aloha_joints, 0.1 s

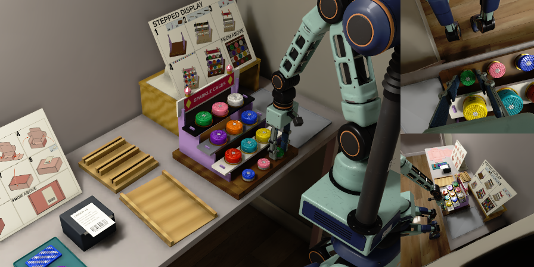R joints 15 21 3 136 -3 24 -10, 351 -72 56, -1 0 -100, -1 100 0, 50. Torso joints 346. Base. Camera -464 1112 1206, 56 -56 -61, -71 -70 -1
[0.264, 0.369, 0.051, 2.368, -0.056, 0.411, -0.171, 0.36, 0.346, 0.000, 0.000, 0.000]

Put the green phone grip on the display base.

[0.269, 0.332, 0.055, 2.366, -0.051, 0.449, -0.177, 0.36, 0.346, 0.000, 0.000, 0.000]
